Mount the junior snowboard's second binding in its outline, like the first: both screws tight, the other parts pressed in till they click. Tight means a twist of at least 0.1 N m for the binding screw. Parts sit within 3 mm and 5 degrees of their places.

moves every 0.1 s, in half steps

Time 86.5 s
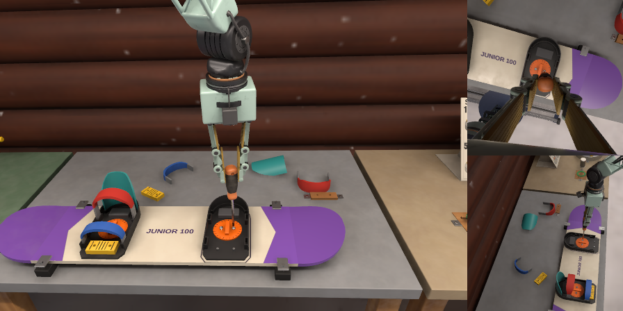C531 R499616425500600506599499515032e455448349

R503500500500422500500
R503500500500422500500
R503500500500422500500
R501500502500420500500
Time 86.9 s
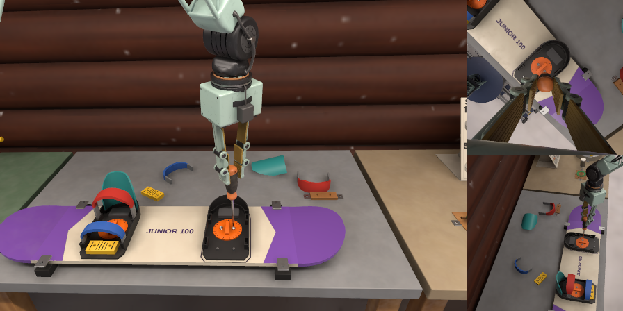C531 R499616425497600505575499566032e456449350

R501500502500418500500
R501500502500416500500
R501502502500416500500
R500502503500434500500
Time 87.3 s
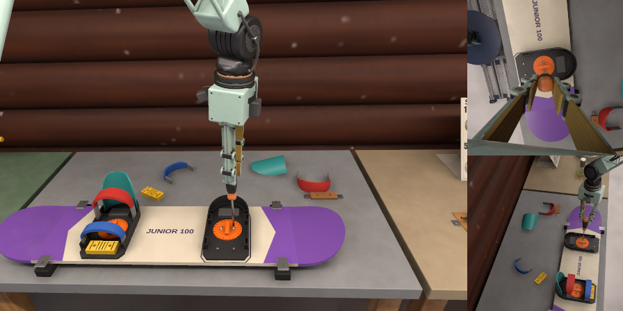C531 R500616425494600502526499597032e458450352

R500502503500466500500
R500498500
hold
R500498500500500500500
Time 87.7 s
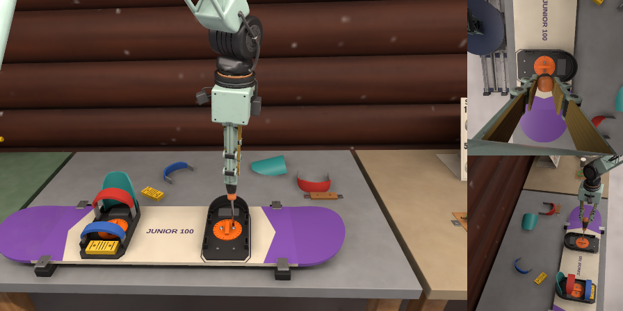C531 R499616425494600502518499598032e458450352

R500504500
R500510500
R500512500500518500500
R500506500500550500500
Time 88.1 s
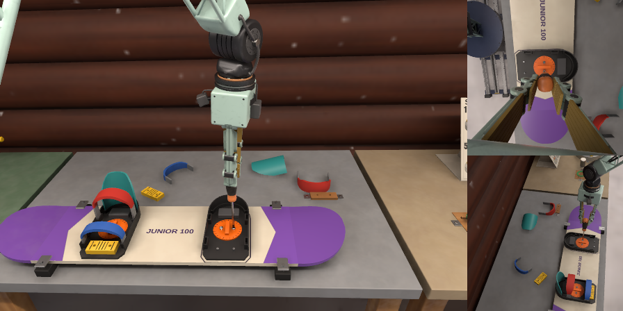C531 R500618426494600502526500597032e459451353

R500500497500576500500
R499500496500584500500
R499500498500582500500
R497500500499580498500
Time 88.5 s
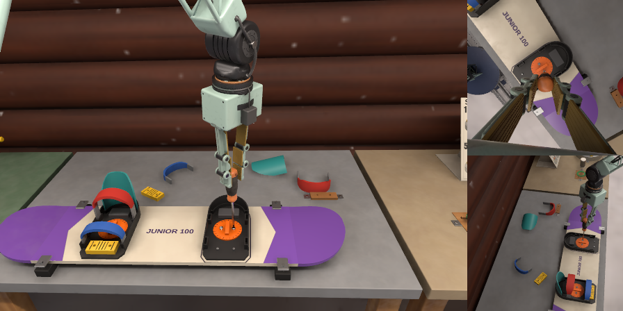C531 R499618425497600505575499566032e457450351

R497500500497578500500
R499500498500578500500
R499500498501578502500
R499500498501576502500
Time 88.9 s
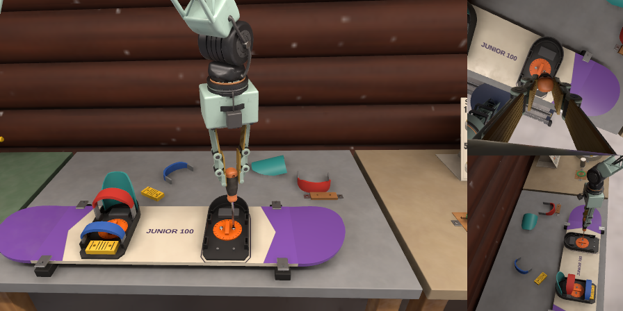C531 R499618425500600506599499515032e456449350

R498500501498576501500
R497500500500574500500
R497500500500576500500
R498500501500576500500
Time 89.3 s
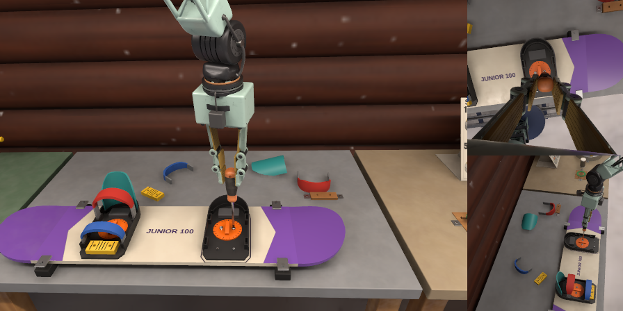C531 R498618425503600505592499462032e454448350

R500500503498576501500
R498500501500574500500
R498500501501576502500
R497500500500576500500
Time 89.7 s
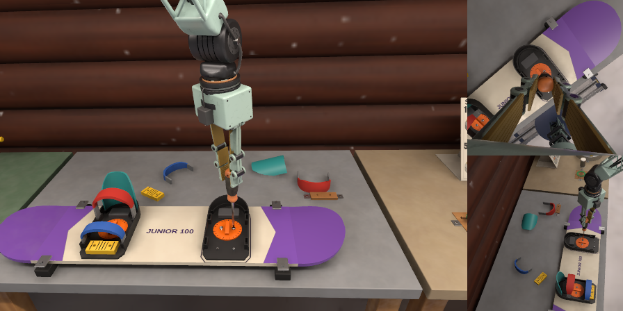C531 R498618425505600503559499419032e453449352

R498500501500576500500
R498500501500576500500
R498500501501578502500
R500500503501580502500
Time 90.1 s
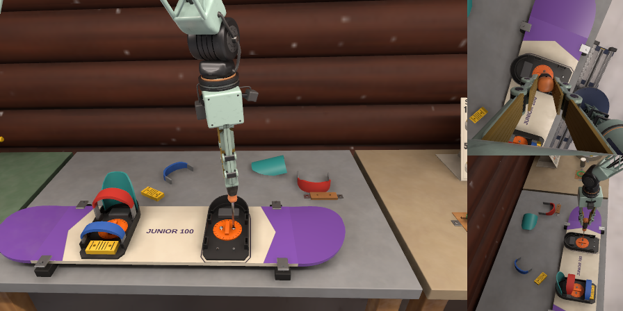C531 R498618425506600499508499400032e453449353

R500500503500580500500
R501500502500582500500
R502500503501584502500
R501500502501584502500
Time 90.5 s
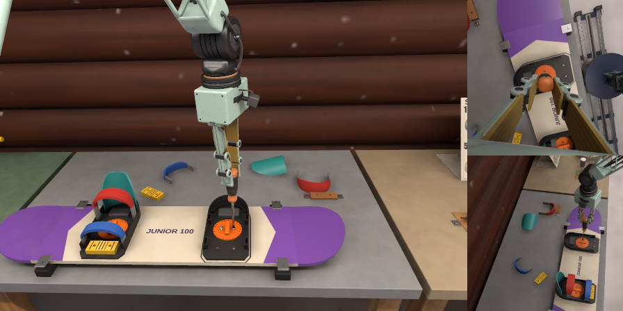C531 R498618426504600496451499413032e453451355

R500500500502586499500
R501500502500588500500
R501500502500590500500
R503500500500592500500
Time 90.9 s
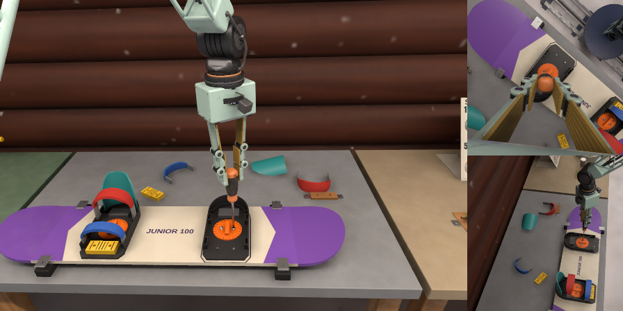C531 R498618426501600494408499460032e455452357

R501500502500592500500
R502500499500592500500
R503500500500586500500
R502494499500556500500
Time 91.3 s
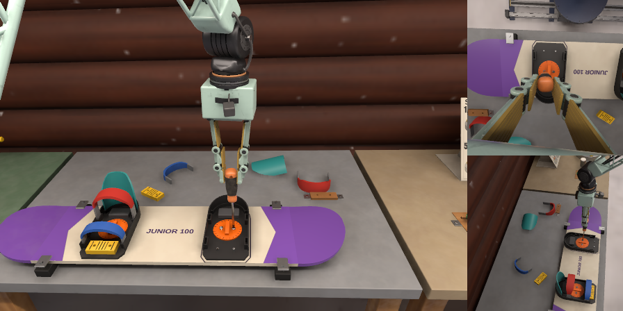C531 R499618426498600495402499522032e457452357

R500488500500516500500
R498488501500466500500
R497494500500428500500
R497500500499410498500
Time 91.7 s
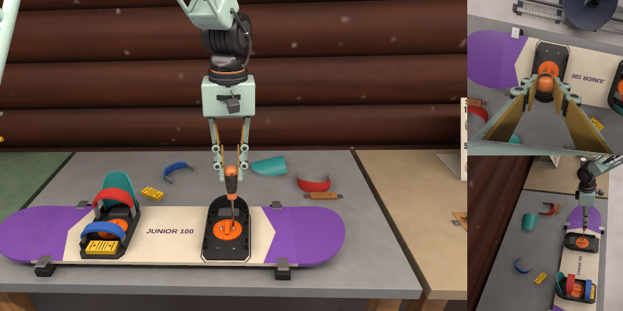C531 R499616426499600494400499492032e456452356

R497498500499408498500
R497498500500408500500
R497498500500410500500
R499500498500412500500
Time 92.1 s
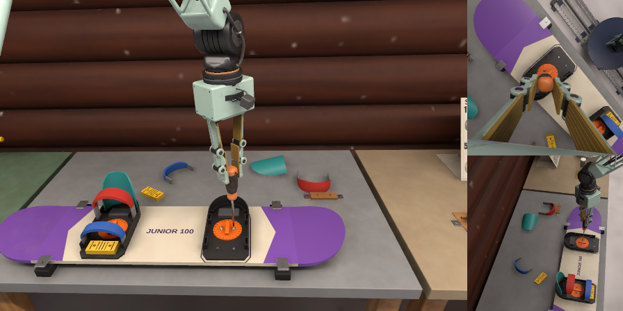C531 R498616426504600495426500433032e454451355

R498500497500414500500
R500500497500416500500
R500498497500416500500
R499498498500418500500
